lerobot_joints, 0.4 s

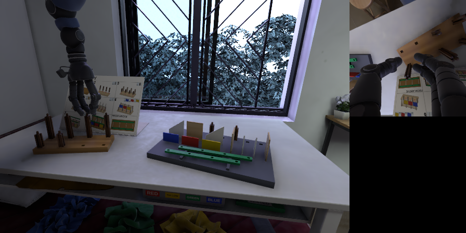R joints 112 18 -123 111 -67 12 97, 671 -68 167, -4 -13 -99, 14 98 -14, 28, tips 0 -26 177, 15 25 178, -15 24 178. Torso joints 727. Base. Camera 147 -626 367, 89 34 -31, 36 -93 1
{"j1.pos": 111.5, "j2.pos": 18.5, "j3.pos": -122.9, "j4.pos": 111.4, "j5.pos": -66.9, "j6.pos": 11.9, "j7.pos": 96.6, "grip.pos": 18, "thumb_x.pos": 0.0, "thumb_y.pos": -25.7, "thumb_z.pos": 177.0, "index_x.pos": 15.2, "index_y.pos": 24.5, "index_z.pos": 178.3, "middle_x.pos": -15.2, "middle_y.pos": 24.1, "middle_z.pos": 178.0, "t1.pos": 727.1, "forward.pos": 0.0, "left.pos": 0.0, "turn_left.pos": 0.0}

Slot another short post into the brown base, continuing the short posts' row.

{"j1.pos": 112.4, "j2.pos": 26.9, "j3.pos": -126.7, "j4.pos": 107.9, "j5.pos": -65.4, "j6.pos": 12.0, "j7.pos": 88.9, "grip.pos": 18, "thumb_x.pos": 0.0, "thumb_y.pos": -25.5, "thumb_z.pos": 177.0, "index_x.pos": 15.2, "index_y.pos": 24.1, "index_z.pos": 177.5, "middle_x.pos": -15.2, "middle_y.pos": 23.5, "middle_z.pos": 177.9, "t1.pos": 727.1, "forward.pos": 0.0, "left.pos": 0.0, "turn_left.pos": 0.0}
